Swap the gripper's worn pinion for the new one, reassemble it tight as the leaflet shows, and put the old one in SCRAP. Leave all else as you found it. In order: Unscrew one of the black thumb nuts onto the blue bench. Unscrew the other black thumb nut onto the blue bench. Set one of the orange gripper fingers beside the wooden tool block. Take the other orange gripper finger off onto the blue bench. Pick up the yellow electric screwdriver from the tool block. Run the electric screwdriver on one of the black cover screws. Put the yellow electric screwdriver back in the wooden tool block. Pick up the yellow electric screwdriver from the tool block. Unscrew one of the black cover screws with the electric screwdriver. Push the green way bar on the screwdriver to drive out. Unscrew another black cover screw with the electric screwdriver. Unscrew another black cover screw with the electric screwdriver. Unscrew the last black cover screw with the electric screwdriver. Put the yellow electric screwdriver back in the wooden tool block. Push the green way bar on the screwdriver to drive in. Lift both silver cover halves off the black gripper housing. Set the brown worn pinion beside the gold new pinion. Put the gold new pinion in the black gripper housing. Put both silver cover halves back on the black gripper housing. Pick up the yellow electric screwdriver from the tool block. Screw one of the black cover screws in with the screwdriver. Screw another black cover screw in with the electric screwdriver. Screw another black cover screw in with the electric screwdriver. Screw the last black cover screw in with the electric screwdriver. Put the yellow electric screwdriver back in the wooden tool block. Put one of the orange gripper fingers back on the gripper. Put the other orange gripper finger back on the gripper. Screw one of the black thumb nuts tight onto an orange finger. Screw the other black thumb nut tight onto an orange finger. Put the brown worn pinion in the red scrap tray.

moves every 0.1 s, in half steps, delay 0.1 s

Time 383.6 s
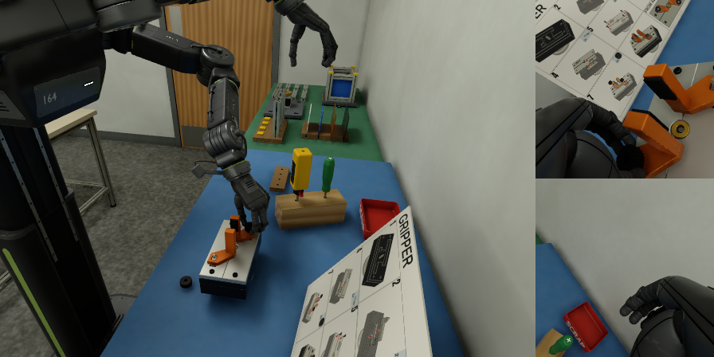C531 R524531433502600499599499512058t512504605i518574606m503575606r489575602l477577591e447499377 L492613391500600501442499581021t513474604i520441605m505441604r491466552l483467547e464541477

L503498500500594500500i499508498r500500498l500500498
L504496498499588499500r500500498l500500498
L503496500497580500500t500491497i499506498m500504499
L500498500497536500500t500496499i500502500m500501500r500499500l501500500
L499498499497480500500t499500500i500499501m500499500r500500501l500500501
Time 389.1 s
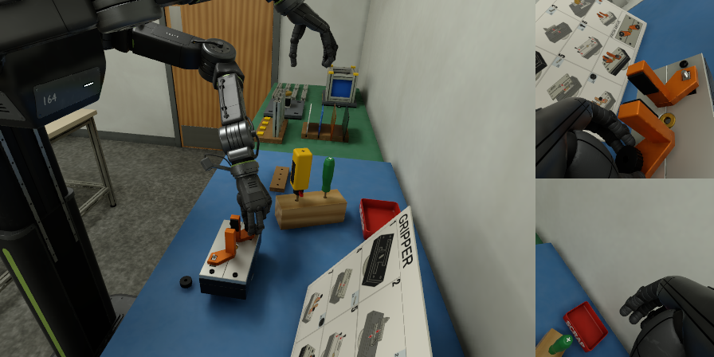C531 R524531433502600499599499512058t512504605i518574606m503575606r489575602l477577591e447499377 L492613391498600501440498580024t513477604i520441605m505440605r492467551l482467546e464543478

L500496497498372496500i500503500m500499500r499500505l500500504
L500496497500368497500t500497500i500500501m500501500r499500504e480548426
L497498497500414497500t501491498i500502500m500504499r500499501l500500502e491518444
L497498497501500499500t502486496i499505499m500507498r500500498l501500498
L497500500501576499500t502487496e514468542
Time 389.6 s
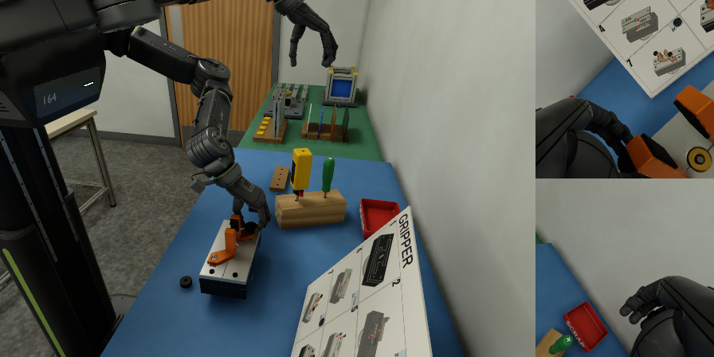C531 R524530433502600499599499512058t512504605i518574606m503575606r489575602l477577591e447499377 L492613390499600499402500520022t511476604i520442605m505442605r492466554l482467549e461551469

L499500501500616500500t503486496i499505498m500506498r500500498
L499500504500622500500r500500498l500500498e519444541
L497500503500614500500t501487497i500506499r500500498
L499498501500604500500t499487497r500500498l500500498
L500498500499596501500
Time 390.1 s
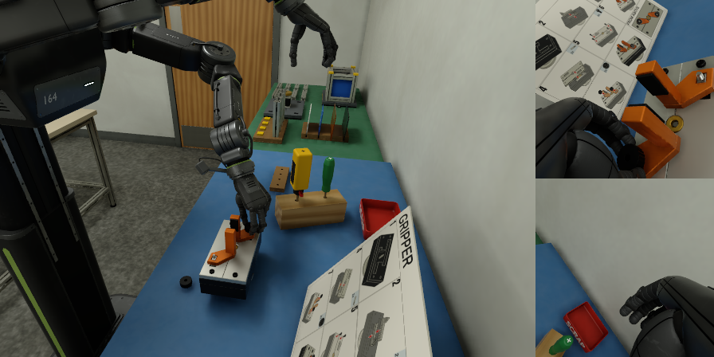C531 R524531433502600499599499512058t512504605i518574606m503575606r489575602l477577591e447499377 L492613391500600501447499585020t514474604i520442605m505442604r492467551l482467546e464542477

L503498500497590500500r500499498l500499498
L501498499497584500500t500490497i499506499m500506499
L499498499497542500500t500496499i499502500m500502500r500500499l501500500
L499498499499486501500t499500500i500499500m500499500r500501501l500501501
L497500500500440500500t500501500
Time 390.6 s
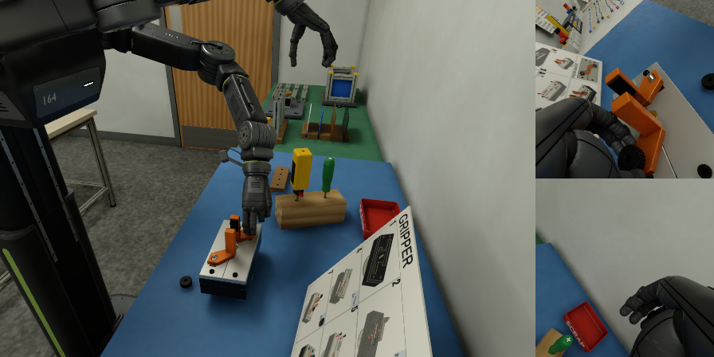C531 R524531433502600499599499512058t512504605i518574606m503575606r489575602l477577591e447499377 L493613391500600500498500600022t513475604i520441605m505442605r492466549l482467544e464541475

L493500499500420500500t500501500i500498500m500498500e505478510
L491498498499412501500t500501500e494526513
L494498498497404500500m500499500
L500496497497390497500i500501500
L500496497498378496500i500503500m500502500r500499506l500500505e480562466
